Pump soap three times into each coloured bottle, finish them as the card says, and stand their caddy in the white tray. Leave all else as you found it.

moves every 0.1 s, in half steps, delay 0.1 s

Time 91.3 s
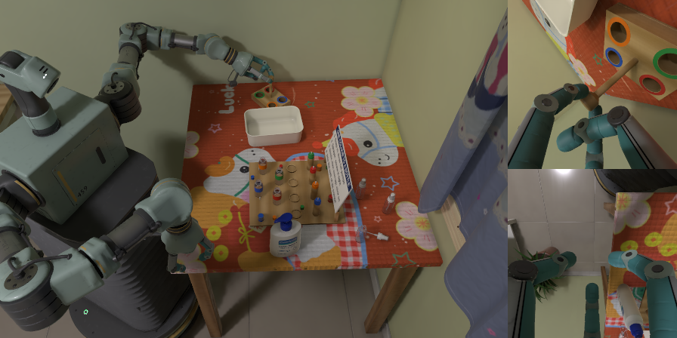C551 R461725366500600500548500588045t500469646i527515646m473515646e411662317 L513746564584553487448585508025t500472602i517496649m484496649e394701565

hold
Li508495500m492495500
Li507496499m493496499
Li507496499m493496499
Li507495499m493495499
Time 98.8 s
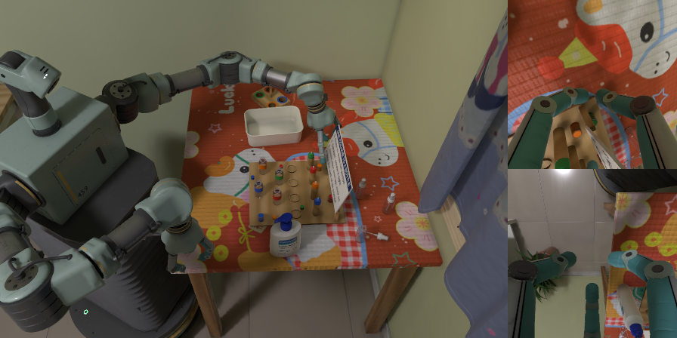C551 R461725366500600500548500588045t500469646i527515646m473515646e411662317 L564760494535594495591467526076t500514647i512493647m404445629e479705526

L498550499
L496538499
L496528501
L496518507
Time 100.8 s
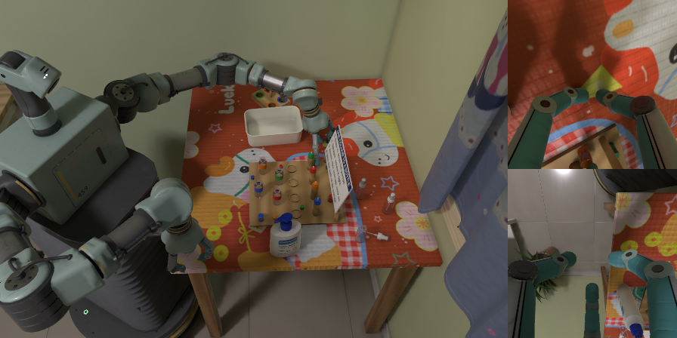C551 R461725366500600500548500588045t500469646i527515646m473515646e411662317 L562771503535593495591467526077t500514647i512493647m402443626e475709530

hold
L498480499
L498464501
L498450501
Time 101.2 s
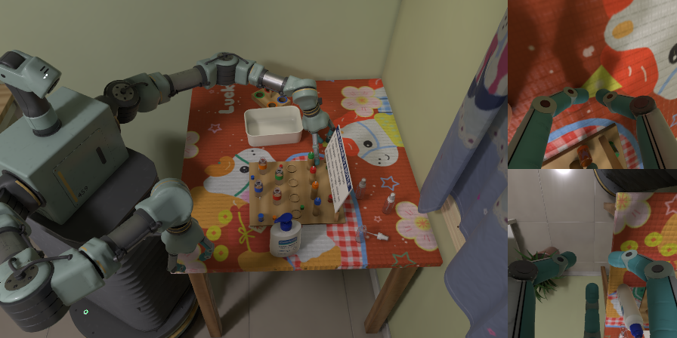C551 R461725366500600500548500588045t500469646i527515646m473515646e411662317 L562769504535593495591467526077t500514647i512493647m402443626e474708531

L496446499
L496446499
L498446499
L498444499
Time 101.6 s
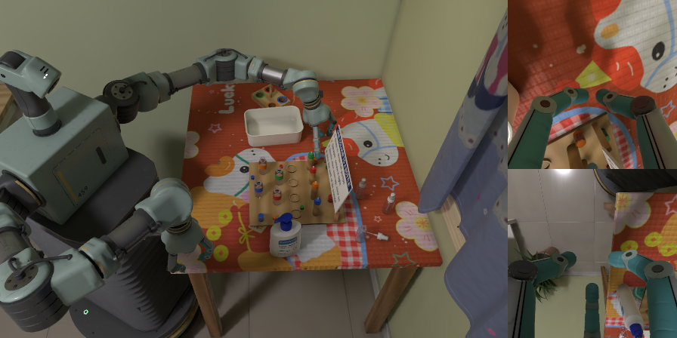C551 R461725366500600500548500588045t500469646i527515646m473515646e411662317 L562762504535593495591467526077t500514647i512493647m402443626e474706531

L498444499
L498444501
L498446499
L498446499
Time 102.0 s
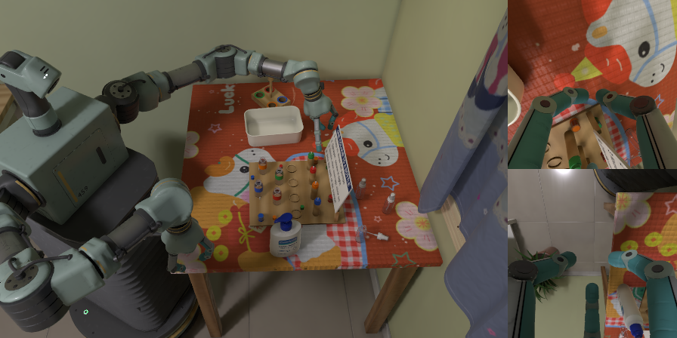C551 R461725366500600500548500588045t500469646i527515646m473515646e411662317 L562753504535593495591467526077t500514647i512493647m402443626e475702532

L499444496
L502440491501508496500
L505436482503518491500
L512420465509536481500
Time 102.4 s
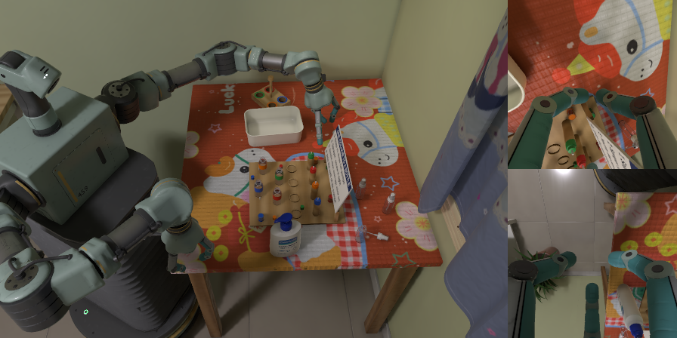C551 R461725366500600500548500588045t500469646i527515646m473515646e411662317 L562744503536593495591466524077t500514647i512493647m402443626e475699531

L519402446514550471500
L522396428518562461500
L521402416518568457500
L514418408518570455500
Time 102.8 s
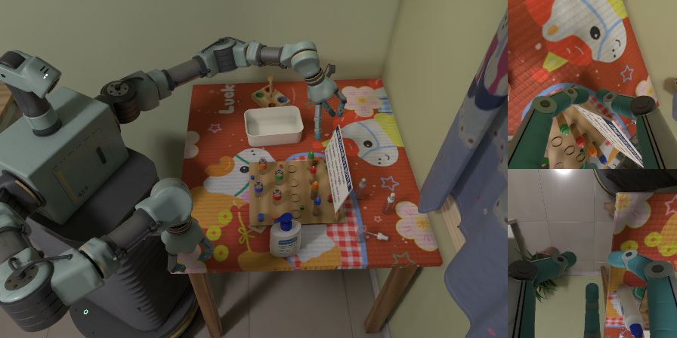C551 R461725366500600500548500588045t500469646i527515646m473515646e411662317 L567726492551585488584447489077t500514647i512493647m402443626e476695530

L508430402518572455500
L500446396515570454500
L492456390515570452500
L481466382512570450500
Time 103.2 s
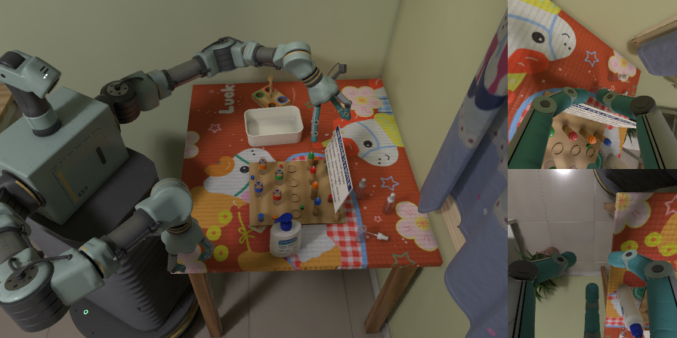C551 R461725366500600500548500588045t500469646i527515646m473515646e411662317 L568717476563573474560433457077t500514647i512493647m402443626e476695530

L470472380510570451500
L458484375508570450500
L447498374506570450500
L435520375503568449500e496532501
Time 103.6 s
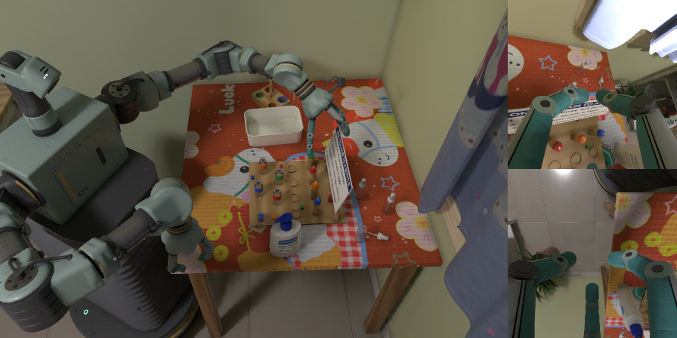C551 R461725366500600500548500588045t500469646i527515646m473515646e411662317 L563713452566554448510425435077t500514647i512493647m402443626e476700531

L428536380501564448500e494538502
L425554391498558451500e492542502
L428564407495550456500
L445562435495536470500
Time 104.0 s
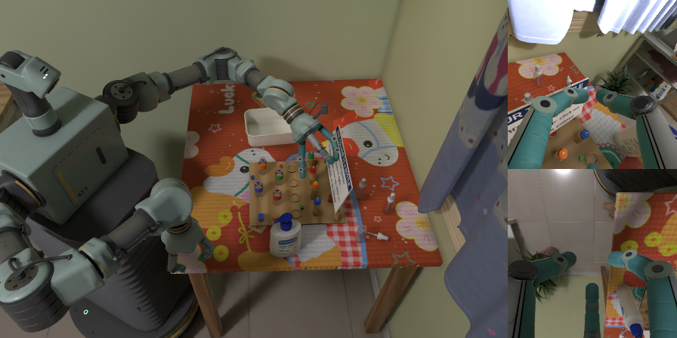C551 R461725366500600500548500588045t500469646i527515646m473515646e411662317 L551721433557537426466429438077t500514647i512493647m402443626e474706531

L465552460497522482500
L482532482
hold
hold
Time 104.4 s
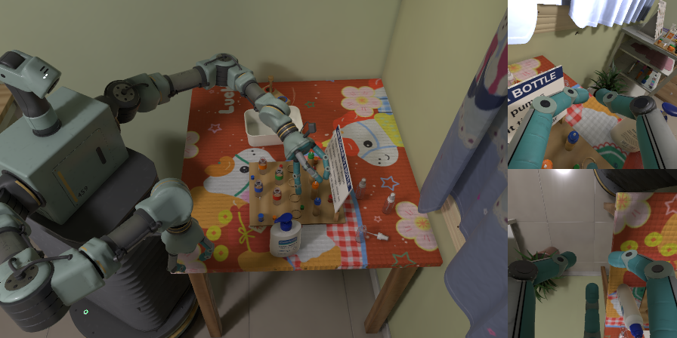C551 R461725366500600500548500588045t500469646i527515646m473515646e411662317 L547728428552531421455431443077t500514647i512493647m402443626e474710531

hold
L498516494
L500538492
L498560492
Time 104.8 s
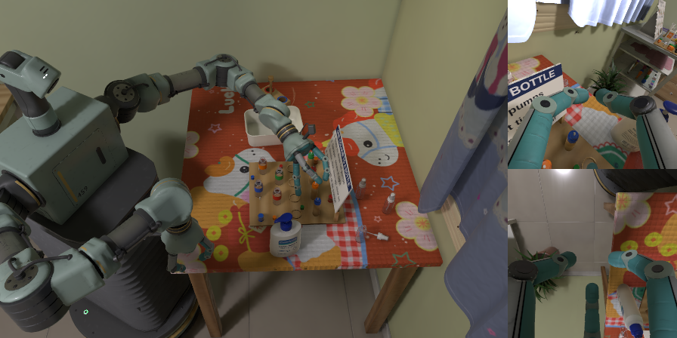C551 R461725366500600500548500588045t500469646i527515646m473515646e411662317 L547731427552531421455431443077t500514647i512493647m402443626e474712530

L499566496499500498500
L496560499
L498548499
L500536500
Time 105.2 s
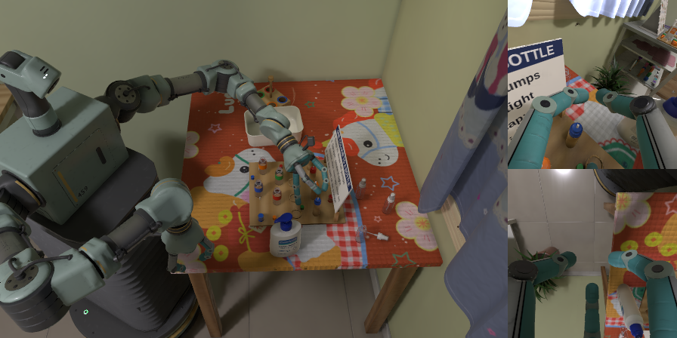C551 R461725366500600500548500588045t500469646i527515646m473515646e411662317 L547741427552531421454431443077t500514647i512493647m402443626e474715529

L504524501
L511514501
L516506504
L520500502e517480487
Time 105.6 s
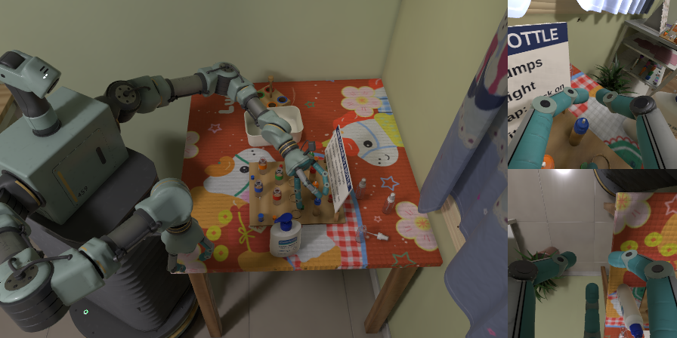C551 R461725366500600500548500588045t500469646i527515646m473515646e411662317 L549745427552531421454431444077t500514647i512493647m402443627e474717529

L520498504
L514494504
hold
hold
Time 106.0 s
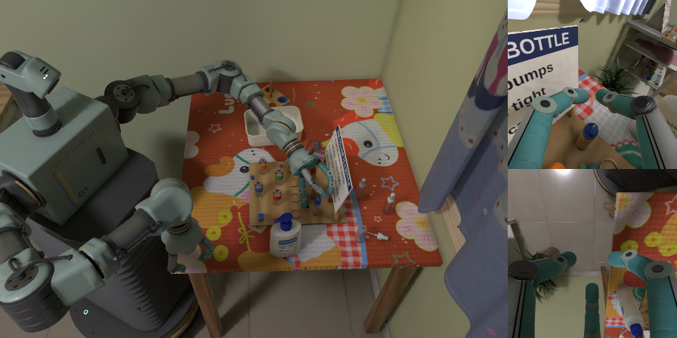C551 R461725366500600500548500588045t500469646i527515646m473515646e411662317 L552745428552531421454431443077t500514647i512493647m402443627e476714527

hold
hold
hold
hold
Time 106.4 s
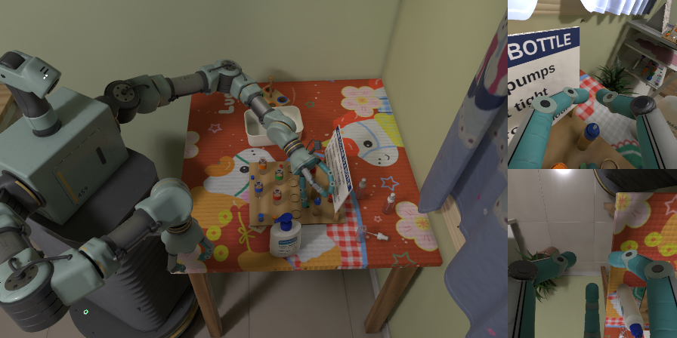C551 R461725366500600500548500588045t500469646i527515646m473515646e411662317 L553745428552531421454431443077t500514647i512493647m402443627e476714527

L494496495
hold
hold
hold
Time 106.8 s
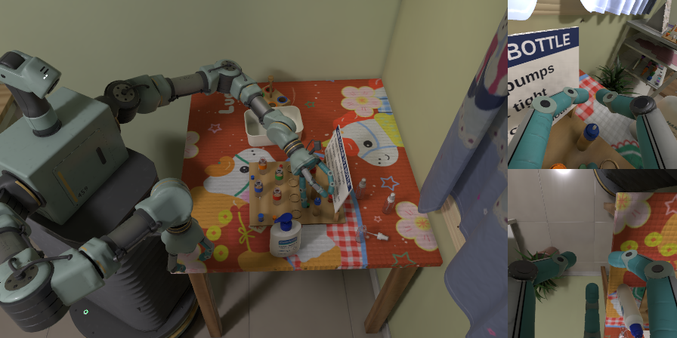C551 R461725366500600500548500588045t500469646i527515646m473515646e411662317 L553745428552531421454431443077t500514647i512493647m402443627e476714527

hold
L493484498
L493472498
L493460498
L493456498
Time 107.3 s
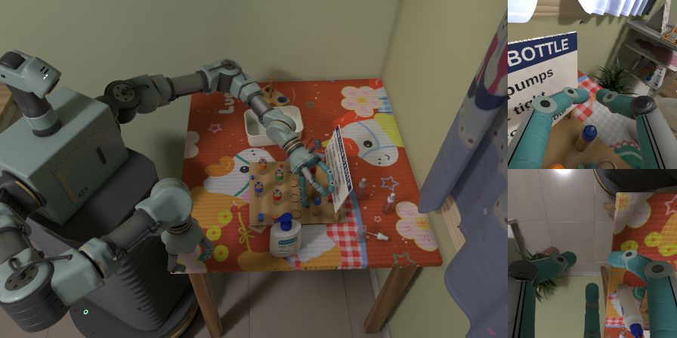C551 R461725366500600500548500588045t500469646i527515646m473515646e411662317 L552742428552531421454431443077t500514647i512493647m402443627e476713528

L493458498
L496462499
L496472499
hold
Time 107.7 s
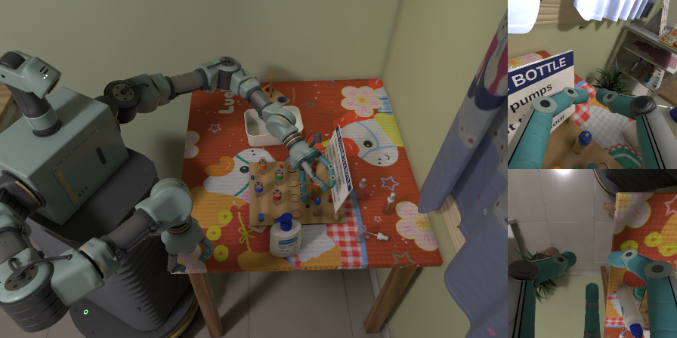C551 R461725366500600500548500588045t500469646i527515646m473515646e411662317 L552736428553531421455431443077t500514647i512493647m402443627e476711528

hold
hold
hold
Rt500519500i503502500m497502500
Rt500528493
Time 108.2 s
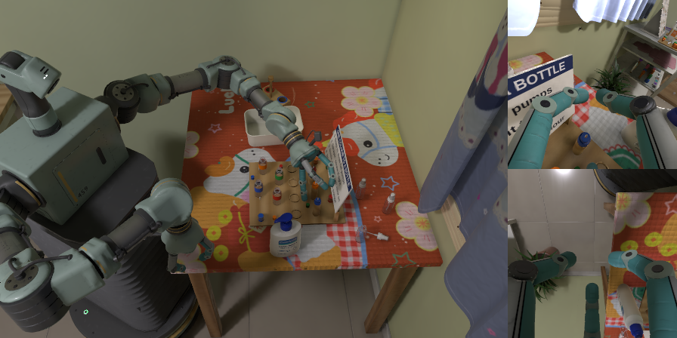C551 R461725366500600500548500588045t500470647i527515646m473515646e411662317 L552736428552531421454431443077t500514647i512493647m402443627e476711528

Rt500535482
Rt500536470
Rt500530470
Rt500523475
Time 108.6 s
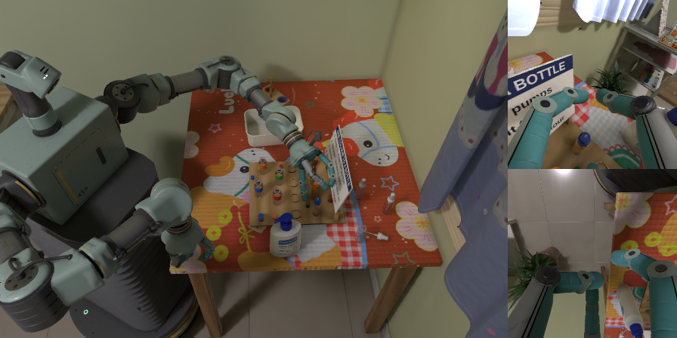C551 R461725366500600500548500588037t500512625i529517646m471517646e411662317 L552736428552531421454431443077t500514647i512493647m402443627e476711528

Rt500512485
Rt500504489
hold
hold
R505504515507500496500t500500497
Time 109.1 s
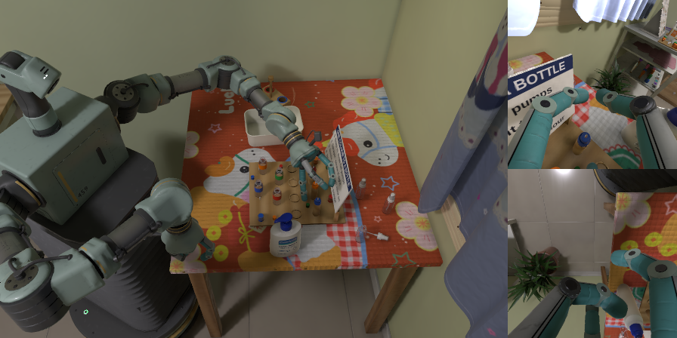C551 R461725366500600500548500588048t500528602i529517646m470517646e411662317 L552736428552531421454431443077t500514647i512493647m402443627e476711528

R515510535514500492500
R530520566525500486500t500500499
R544528589534500481500
R553536607541500477500t500500501
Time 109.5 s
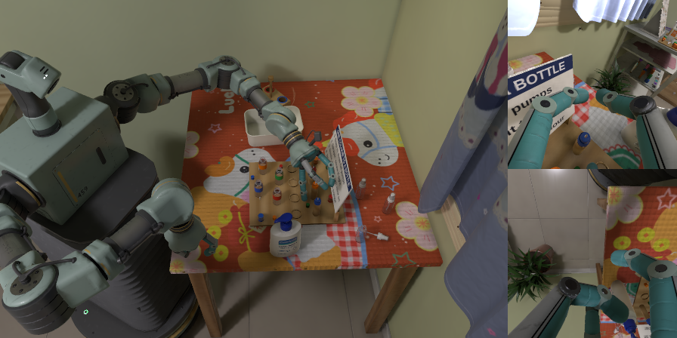C551 R464727372503600507548493587048t500528600i529517646m470517646e413666317 L552736428552531421454431443077t500514647i512493647m402443627e476711528

R556540617546502473500t500500501
R558540622548502473500t500500501
R561540624548502471500t500500501
R561540626548500471500t500500501
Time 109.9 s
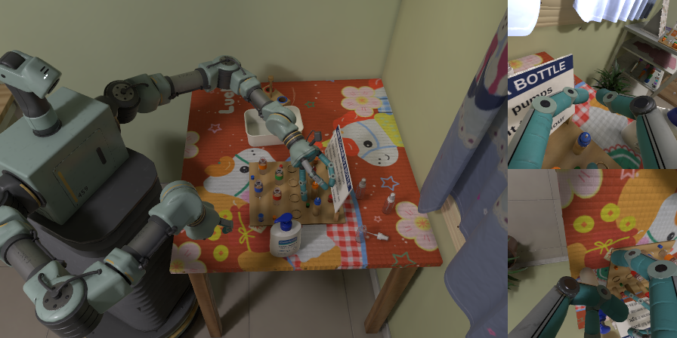C551 R474734391517594531545465582048t500528601i529517646m470517646e420681319 L552736428552531421455431443077t500514647i512493647m402443627e476711528

R561542626550500470500
R561542624550500472500
R561544624548500473500
R561544624544500474500e523626575
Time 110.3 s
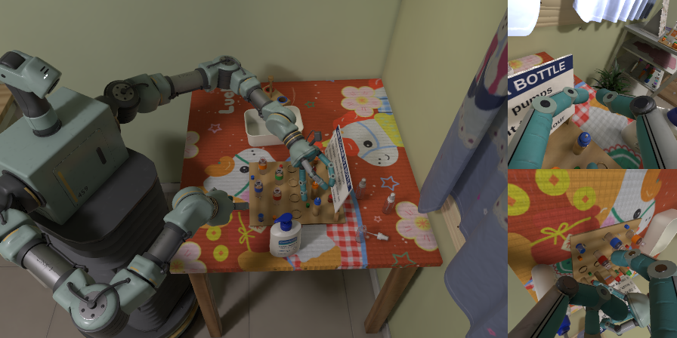C551 R485741414530578555538437568048t500528602i529517646m470517646e425702325 L552736428552531421454431443077t500514647i512493647m402443627e476711528

R561546624541502475500e520618586
R556548617541502475500
R550552602539502476500
R535548573532502480500
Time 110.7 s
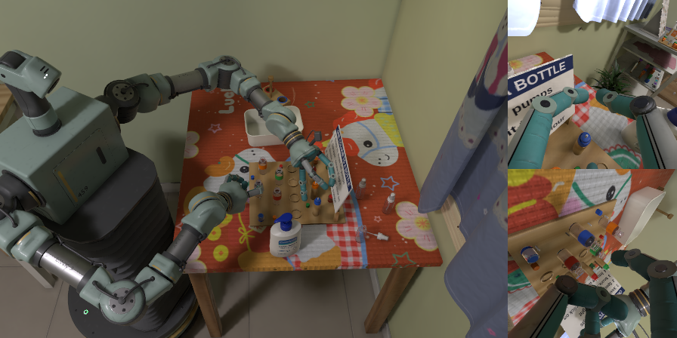C551 R496748435540557572528418550048t500528602i529517646m470517646e429722338 L552736428553531421454431443077t500514647i512493647m402443627e476711528

R520540544523500487500
R508524519512500492500
hold
hold
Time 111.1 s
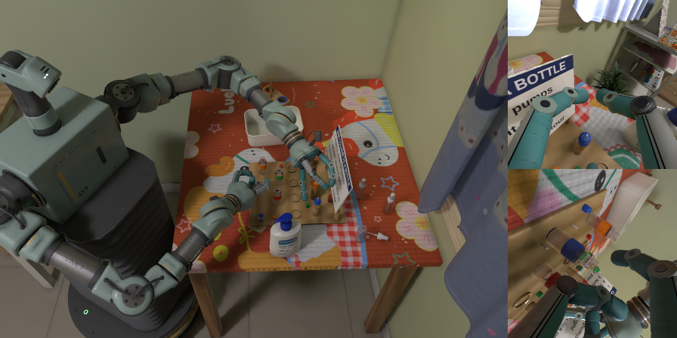C551 R501755445544542580521409536048t500528602i529517646m470517646e427736347 L552736428552531421454431443077t500514647i512493647m402443627e476711528

hold
hold
hold
R496516501
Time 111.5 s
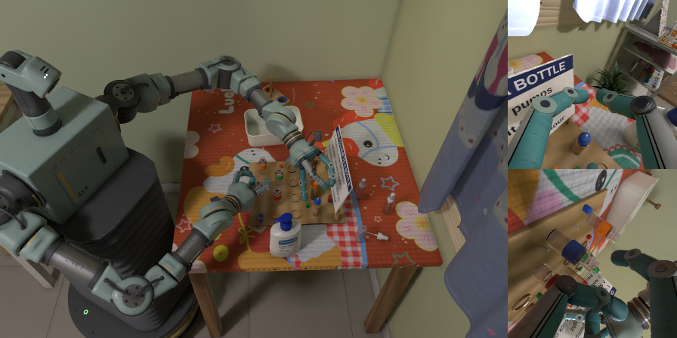C551 R502755445545541580520409536048t500528602i529517646m470517646e426737348 L552736428552531421454431443077t500514647i512493647m402443627e476711528

R496538501
R496556501502502499500
R496562501
R498556501
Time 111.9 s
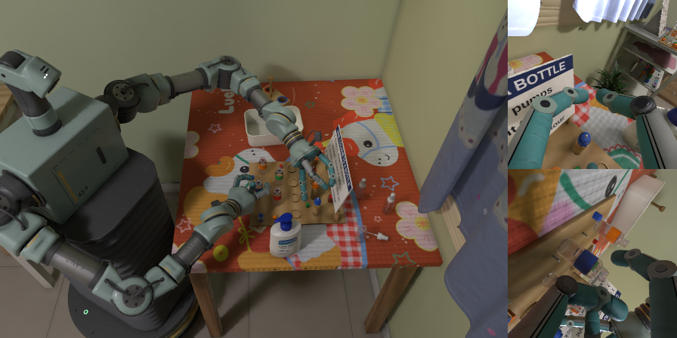C551 R501764446545540580520409535048t500528602i529517646m470517646e424742350 L552736428552531421454431443077t500514647i512493647m402443627e476711528

R498542501499500498500
R498524499e500506506
hold
hold
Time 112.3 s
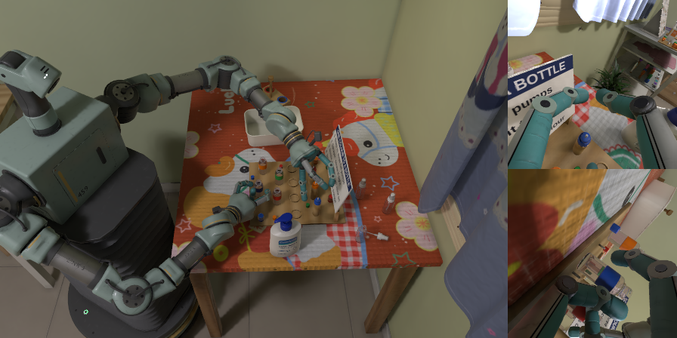C551 R502769446545540580519408535048t500528602i529517646m470517646e423745351 L552736428552531421454431443077t500514647i512493647m402443627e476711528

hold
hold
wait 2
R496494501
hold
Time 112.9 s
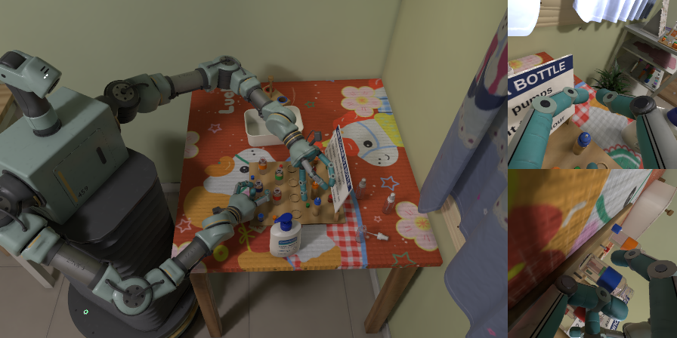C551 R502770445545540580520408535048t500528602i529517646m470517646e423744351 L552736428552531421454431443077t500514647i512493647m402443627e476711528

hold
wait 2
Ri488493502m512493502
Ri489494503m511494503
Ri488493502m512493502
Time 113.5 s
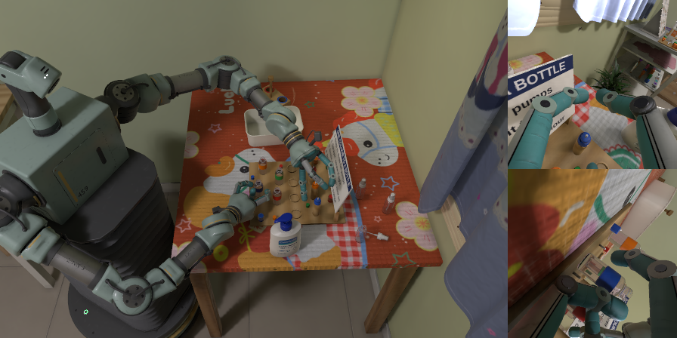C551 R502769446545540580520408535046t500528602i528516647m472516647e423744351 L552736428552531421454431443077t500514647i512493647m402443627e476711528

Ri485492498m515492498
Ri484491496m515491496
Ri481490494m519490494
Ri481491493m520491493
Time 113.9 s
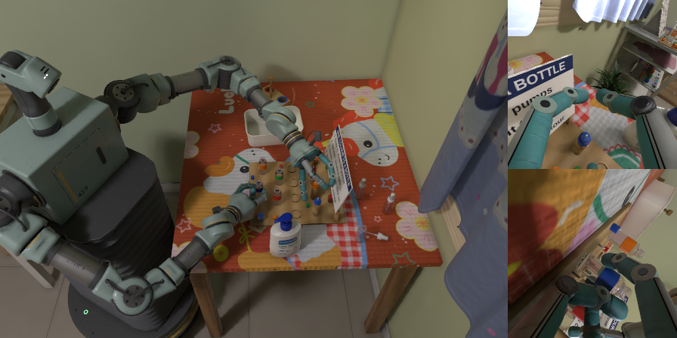C551 R502769446545540580519408535031t500528602i519509650m481509650e423744351 L552736428552531421454431443077t500514647i512493647m402443627e476711528

Ri481493493m520493493
hold
hold
R497484497 L485490486518504499500t500495500i495502500m531518520
R496462495 L472480471537510497500
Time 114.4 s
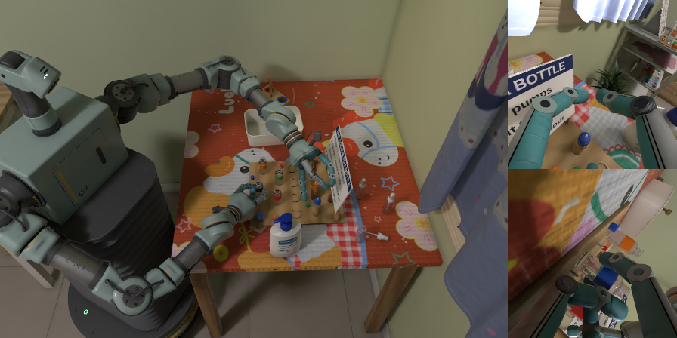C551 R502769446545540580519408535029t500528602i519507651m481507651e423744351 L552736428552531421454431443077t500514647i512493647m402443627e476711528

R496432487 L456466451563518495500t500495500i495502500
R495408476 L442456440582528494500t500495500i495503500m513508505
R495386462 L432448427597540496500t500495500i495503500m507505502
R494372447e515426445 L423444419605552502500m505503501
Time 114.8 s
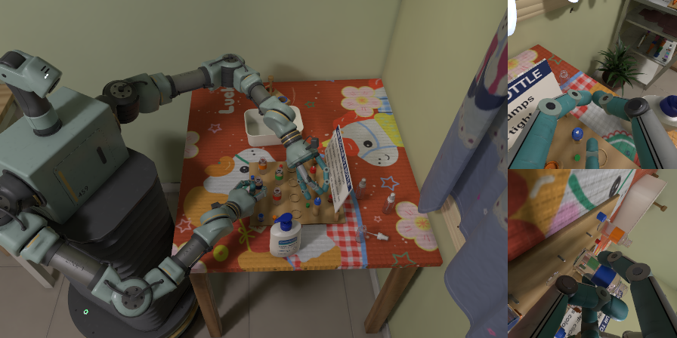C551 R501760444545540579520409535028t500528602i519505651m482504650e425740347 L546733421546552429447451430047t500508647i507495647m432461646e481704523

R492374425 L414440411607560509500m505503500
R489388403 L406438405605566514500m504502500
R487424383499502504500 L413448413597570523500m504502500
R487456368497506509500 L428464428586570528500m504502500
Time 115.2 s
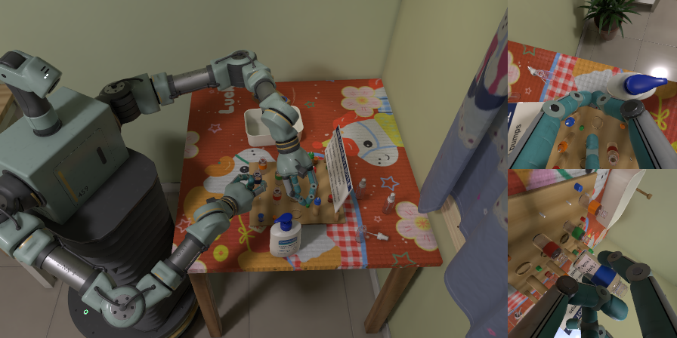C551 R501740432546540579520409535028t500528602i519505651m482504650e425728336 L533725407525588460425492435040t500506648i506495648m439465647e492683495

R487482368487516527500 L450482452565556528500m504502500
R489492374478526544500 L468496472542540523500m504502500
R491504388469534557500 L484504488522522512500m504502500
R492516398464536561500 Lm504502500
